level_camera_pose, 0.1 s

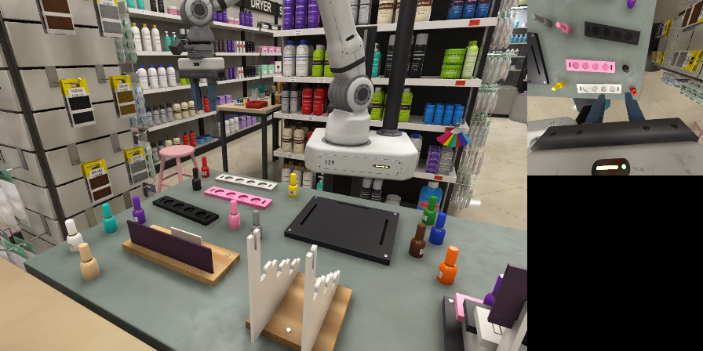R -159 119 791, 0 100 1, -94 0 34, 36. Base. Camera 366, -1 38 93, 100 1 0
R460530448500600501406500534036 B500500500

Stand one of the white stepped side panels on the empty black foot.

R464532431500600500407500536029
